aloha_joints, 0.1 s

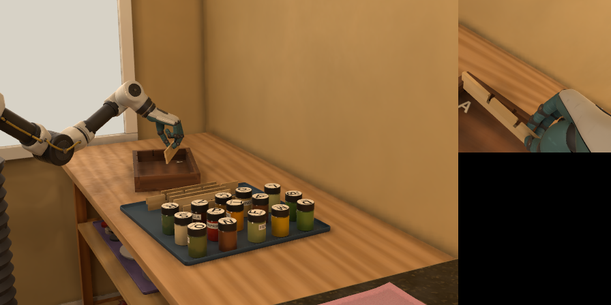R joints 53 -3 68 -32 -81 40, 685 -289 107, 10 -9 -99, 73 -67 13, 1, tips 14 38 124, 22 55 126, 4 52 123, -10 40 66, -21 39 60. Torso joints 252. Base. Camera -819 -1698 637, 76 59 -26, 61 -79 -1
[0.928, -0.052, 1.191, -0.555, -1.406, 0.696, 0.01, 0.014, 0.038, 0.124, 0.022, 0.055, 0.126, 0.004, 0.052, 0.123, -0.010, 0.040, 0.066, -0.021, 0.039, 0.060, 0.252, 0.000, 0.000, 0.000]

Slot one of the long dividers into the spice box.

[0.927, -0.042, 1.199, -0.524, -1.409, 0.679, 0.00, 0.015, 0.048, 0.121, 0.022, 0.052, 0.124, 0.005, 0.046, 0.120, -0.011, 0.040, 0.066, -0.021, 0.039, 0.060, 0.252, 0.000, 0.000, 0.000]
